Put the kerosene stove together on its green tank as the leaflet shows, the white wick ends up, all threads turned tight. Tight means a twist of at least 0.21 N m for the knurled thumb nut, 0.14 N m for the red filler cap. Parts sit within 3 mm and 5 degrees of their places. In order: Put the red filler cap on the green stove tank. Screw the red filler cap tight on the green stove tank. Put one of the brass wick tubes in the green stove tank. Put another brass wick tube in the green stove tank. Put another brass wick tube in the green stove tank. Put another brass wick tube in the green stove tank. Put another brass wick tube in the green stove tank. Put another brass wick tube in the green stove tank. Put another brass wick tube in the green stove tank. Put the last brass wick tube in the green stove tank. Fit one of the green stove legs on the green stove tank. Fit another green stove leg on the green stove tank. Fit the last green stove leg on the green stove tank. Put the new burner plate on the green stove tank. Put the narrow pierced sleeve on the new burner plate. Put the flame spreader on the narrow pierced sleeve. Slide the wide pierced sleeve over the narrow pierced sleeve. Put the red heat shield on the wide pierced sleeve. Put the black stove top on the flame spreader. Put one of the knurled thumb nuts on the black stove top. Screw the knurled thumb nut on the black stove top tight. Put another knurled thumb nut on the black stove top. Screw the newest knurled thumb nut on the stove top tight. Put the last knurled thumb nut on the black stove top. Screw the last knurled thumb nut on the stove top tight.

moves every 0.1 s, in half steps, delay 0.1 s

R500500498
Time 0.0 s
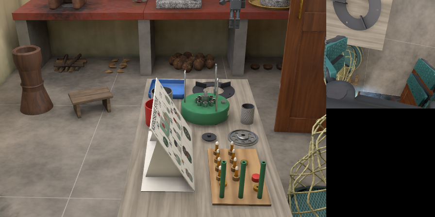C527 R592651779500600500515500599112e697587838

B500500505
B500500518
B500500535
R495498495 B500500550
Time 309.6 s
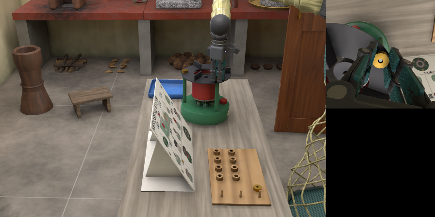C527 R558673658500600500449500414024e583595774

R499500496500540500500
hold
hold
R500500498
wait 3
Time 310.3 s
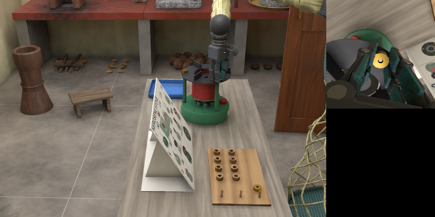C527 R558673658500600500428500431024e583594774

hold
hold
hold
hold
R500500500500500500512
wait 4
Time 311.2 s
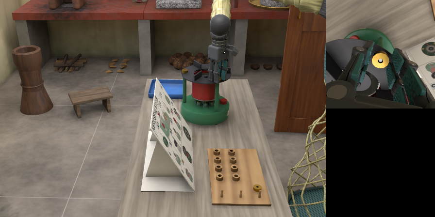C527 R558673658500600500428500431036e583594774

R502498498500474500500
R501498496500432500500
R499500496500406500500e497504496
R500500498500398500500
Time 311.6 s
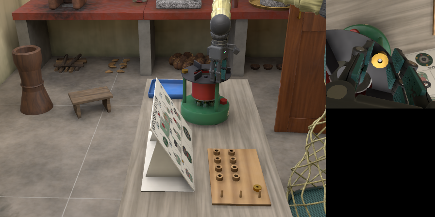C527 R558673658500600500455500411036e583594774

R500500498500396500500
R500498498500398500500e500502502
R502500500500398500500
R502500500500398500500e500506502
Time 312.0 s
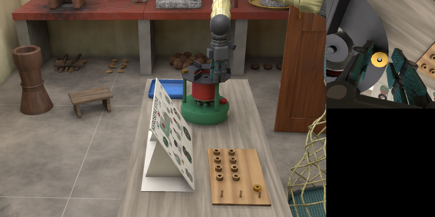C527 R558673658500600500540500408036e583595774

R500498500500398500500
R500500500500398500500
R500500498500400500500e500506502
R502500498500400500500
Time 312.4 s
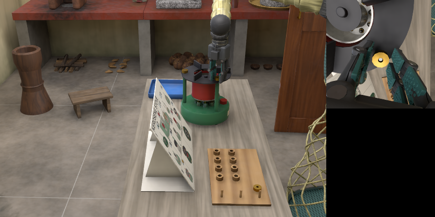C527 R558673658499600500589501454036e583595774

R502500500500398498500
R500500500500398498500e500504500
R500500498500398500500
R500500500500398500500e500504502
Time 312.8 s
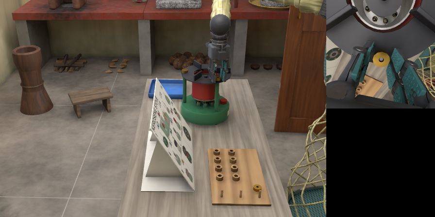C527 R558673658500600500595500530036e583596774

R500500500500398500500
R502500500500398500500e500504500
R502500498500398500500
R500500500500398500500
